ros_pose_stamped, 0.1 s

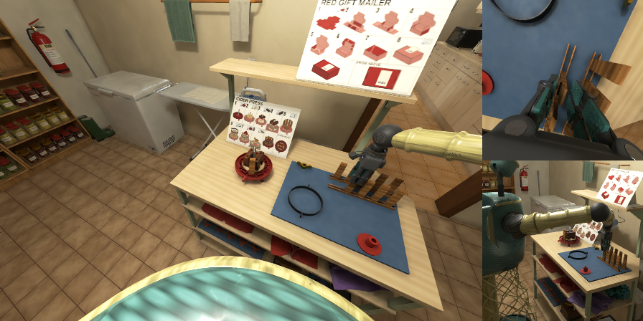R 773 -302 123, -1 0 -100, 99 -12 -1, 26. Base. Camera 128 27 711, 68 25 -70, 34 -94 0
pose: {position: {x: 0.7733, y: -0.3019, z: 0.1231}, orientation: {x: -0.747, y: -0.665, z: 0.005, w: 0.004}}
gripper: {position: 0.0264}
base: {forward: 0.0000, left: 0.0000, turn_left: 0.000}

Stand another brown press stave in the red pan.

pose: {position: {x: 0.7732, y: -0.3016, z: 0.1237}, orientation: {x: -0.748, y: -0.664, z: 0.002, w: 0.003}}
